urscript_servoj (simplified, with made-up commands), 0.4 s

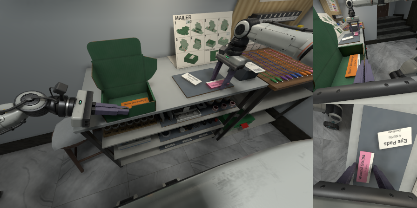R joints 96 64 -96 69 93 -90 -85, 505 -501 22, 0 0 -100, 100 2 0, 67. L joints 76 51 -89 104 -44 40 -69, 440 13 54, -2 -89 -45, -100 2 0, 3. Torso joints 221. Base. Head -18 49. Camera 144 -24 407, 62 -20 -76, -31 -95 0
right: servoj([1.6762, 1.1100, -1.6819, 1.2088, 1.6218, -1.5755, -1.4917])
right: rq_move(122)
left: servoj([1.3289, 0.8939, -1.5613, 1.8173, -0.7641, 0.7057, -1.2004])
left: rq_move(250)
set_torso([0.221])
set_base([0.000, 0.000, 0.0000])
set_head([-0.3131, 0.8565])

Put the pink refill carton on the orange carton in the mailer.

right: servoj([1.6767, 1.1170, -1.6805, 1.2201, 1.6177, -1.5705, -1.4877])
right: rq_move(199)
left: servoj([1.3285, 0.8944, -1.5609, 1.8180, -0.7643, 0.7047, -1.2012])
left: rq_move(255)
set_base([0.000, 0.000, -0.0002])
